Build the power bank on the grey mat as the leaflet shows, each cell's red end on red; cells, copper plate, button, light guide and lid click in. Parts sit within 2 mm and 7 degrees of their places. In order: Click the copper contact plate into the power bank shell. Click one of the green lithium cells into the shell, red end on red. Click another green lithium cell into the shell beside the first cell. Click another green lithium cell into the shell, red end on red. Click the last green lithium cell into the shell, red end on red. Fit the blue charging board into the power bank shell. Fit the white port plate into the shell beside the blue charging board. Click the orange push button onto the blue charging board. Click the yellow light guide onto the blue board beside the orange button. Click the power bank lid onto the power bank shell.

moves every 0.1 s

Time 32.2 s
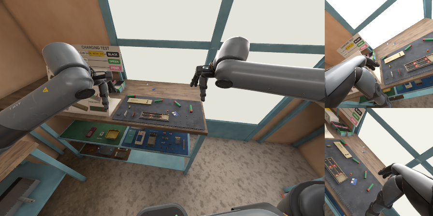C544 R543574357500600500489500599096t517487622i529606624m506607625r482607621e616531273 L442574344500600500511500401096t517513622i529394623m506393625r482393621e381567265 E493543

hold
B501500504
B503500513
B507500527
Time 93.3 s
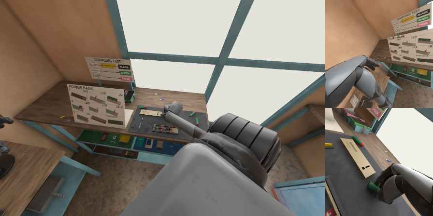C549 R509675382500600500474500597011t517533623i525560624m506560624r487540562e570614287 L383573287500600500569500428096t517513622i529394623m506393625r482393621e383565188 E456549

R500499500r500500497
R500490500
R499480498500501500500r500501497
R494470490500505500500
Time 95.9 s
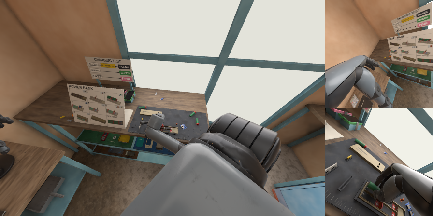C549 R492671358502600500516500599011t517533623i525560624m506560624r487542557e555622273 L383573286500600500569500428096t517513622i529394623m506393625r482393621e383565188 E456549

R501503499
R502502499
R502502500
R502501500
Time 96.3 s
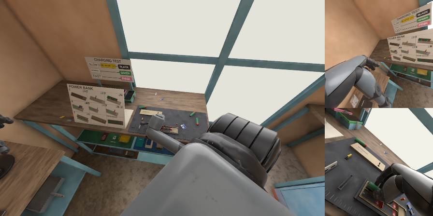C549 R492672357502600500516500599011t517533623i525560624m506560624r487542557e556622273 L383573287500600500569500428096t517513622i529394623m506393625r482393621e383565188 E456549

R501502500
R500503500
hold
R500502500
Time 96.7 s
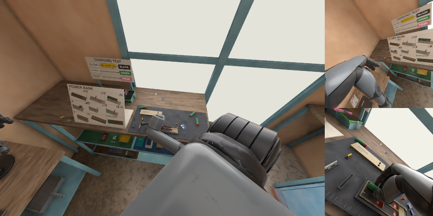C549 R492673358502600500516500599011t517533623i525560624m506560624r487542557e556622273 L383572287500600500569500428096t517513622i529394623m506393625r482393621e382565188 E456549

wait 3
Rt501510497i500495499m500496498
Rt500502500i500499500m500499500
Rt500499500i500501500m500501500
Rt500499500i500501500m500501500
Rt500498500i500502500m500502500
Rt500498500i500503500m500503500
Rt500497500i500504500m500504500
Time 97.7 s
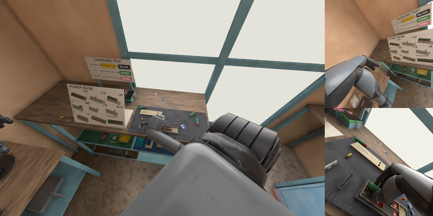C549 R493673357502600500516500599017t516529624i525563625m506563624r487542557e556622273 L383573287500600500569500428096t517513622i529394623m506393625r482393621e383565188 E456549

Rt500497500
R500500500t500499500r500499501
Ri500501500m500501500r500499505
R500497500r500499505
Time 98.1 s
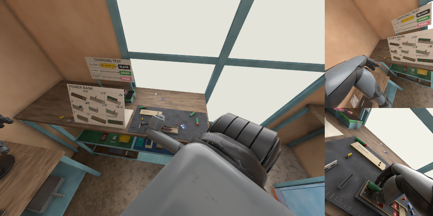C549 R493673357502600500516500599022t516527624i525566625m506566624r487541559e556622273 L383572287500600500569500428096t517513622i529394623m506393625r482393621e383565188 E456549

R500490500500500501500r500499506
R500486498500500502500r500499505
R498488491
R497494487r500500502
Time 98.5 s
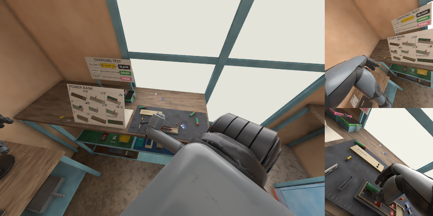C549 R492668356500600500516500599022t516528624i525566625m506566624r487540565e556622271 L383572286500600500569500428096t517513622i529394623m506393625r482393621e382565188 E456549

R498502490r500500501
R499509496r500500501
R500511500
R500510500i500501500
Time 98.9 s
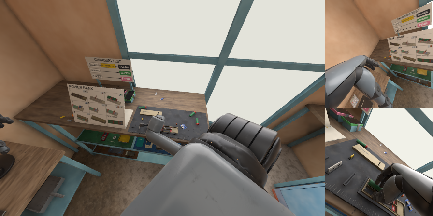C549 R491670354500600501516499599022t516528624i525566625m506566624r487540567e556622270 L383572287500600500569500428096t517513622i529394623m506393625r482393621e383565188 E456549

R500508499m500501501
R500505499
hold
hold
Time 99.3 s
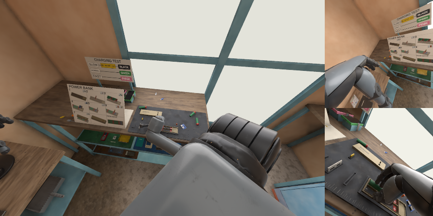C549 R491671354500600501516499599022t516528624i525567625m506566624r487540567e556622270 L383573287500600500569500428096t517513622i529394623m506393625r482393621e382565188 E456549

R500494499t500497500i500502500m500503501
R502483500m500504501e504499502
R513473507500496501500i500502500m500502500
R527472514500491501500
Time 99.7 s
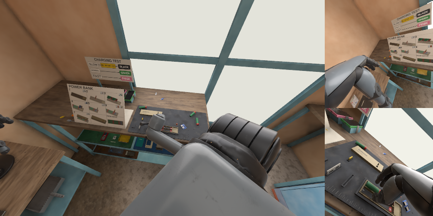C549 R494665354500600500513500599028t516525624i525569625m506570625r487540567e559621270 L383573286500600500569500428096t517513622i529394623m506393625r482393621e383565188 E456549

R541482519500486500500
R550494524500482500500
R553499526500481500500e548472507
R553499526500482500500e546468510
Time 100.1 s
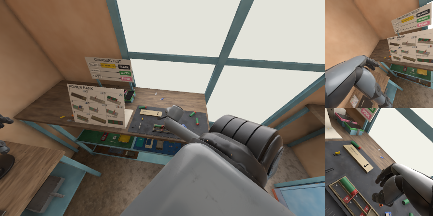C549 R514660364500600500489500599028t516525624i526569625m506570625r487540567e577612273 L383572287500600500569500428096t517513622i529394623m506393625r482393621e382565188 E456549

R553500526500482500500
R552500525500481500500
R552500525500481501500
R553500525500482501500
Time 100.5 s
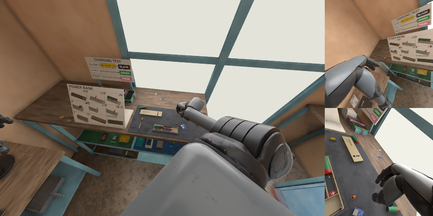C549 R537660375500600500461500592028t516525624i526569625m506570625r487540567e595595279 L383572287500600500569500428096t517513622i529394623m506393625r482393621e383565188 E456549

R552500525500482500500
R550501524500483500500e517452531
R545505522500485500500e505472525
R537510518500487500500e497491519
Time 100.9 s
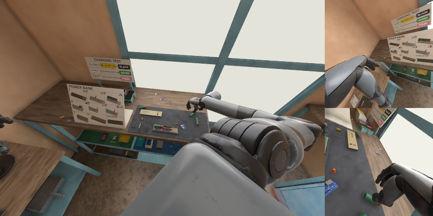C549 R558661386501600500439500579028t516525624i526569625m506570625r487540567e602577290 L383572286500600500569500428096t517513622i529394623m506393625r482393621e382565188 E456549

R522514511500492501500e494503514
R509515504500496501500
R502510500
R500504499
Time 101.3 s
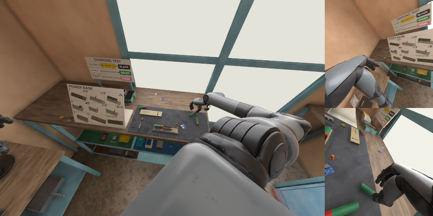C549 R565667389499600500433499574028t516525624i526569625m506570625r487540567e600579294 L383572286500600500569500428096t517513622i529394623m506393625r482393621e382565188 E456549

hold
hold
hold
R496509496499500499500
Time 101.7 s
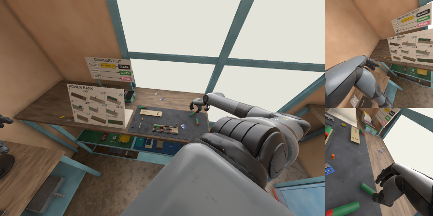C549 R565667389500600500433500574028t516525624i526569625m506570625r487540567e600579294 L383572287500600500569500428096t517513622i529394623m506393625r482393621e382565188 E456549

R492518493
R493520495
R497517497
R499510499
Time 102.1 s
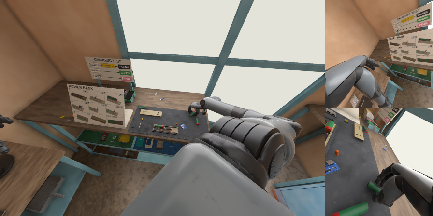C549 R562675387501600499433501574028t516525624i526569625m506570625r487540567e598583295 L383572287500600500569500428096t517513622i529394623m506393625r482393621e383565188 E456549

hold
hold
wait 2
Rt501503500i500497500m500497500
Rt501506500i500495500m500495500
